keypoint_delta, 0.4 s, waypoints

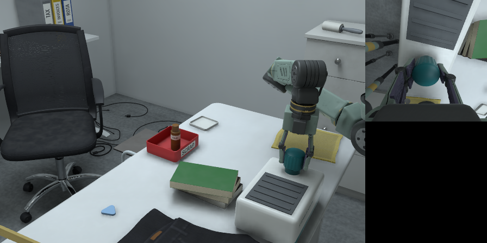R 310 553 885, 0 100 0, -94 0 35, 52. Base. Camera 694, 0 45 90, 100 -1 0

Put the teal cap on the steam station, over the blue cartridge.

R500506500491499503509500497 B500500500
